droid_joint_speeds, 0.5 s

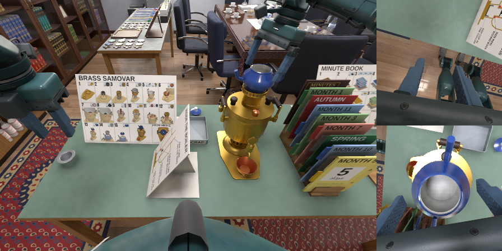R joints 106 24 -104 43 -61 97 85, 600 -224 369, -9 22 -97, 91 41 1, 110. L joints 109 69 -90 124 -76 100 -120, 357 278 351, 3 1 -100, 7 -100 -1, 45. Torso joints 479. Base. Head 0 45. Camera 111 0 610, 71 0 -70, 0 -100 0

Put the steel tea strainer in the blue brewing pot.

[0.09, 0.04, 0.06, 0.09, -0.04, 0.19, -0.51, 0.00, -0.36, 0.17, -0.19, -0.27, -0.53, -0.37, -0.02, 0.44, 0.000, 0.000, 0.000, 0.000, 0.00, 0.00]
